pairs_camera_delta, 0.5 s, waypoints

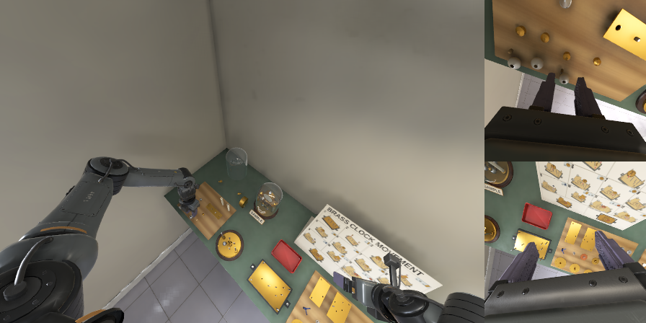R 341 367 499, 6 36 93, 97 18 -13, 94. L -283 284 919, -10 72 68, 88 38 -28, 34. Base. Camera 966, 0 -59 -81

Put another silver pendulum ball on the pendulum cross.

R: position x=+0 y=+0 z=+0 | L: position x=-4 y=+24 z=+22 rotation rx=+0.1 ry=+0.0 rz=+0.1 | base forward=+0 left=+0 turn_left=+0.0
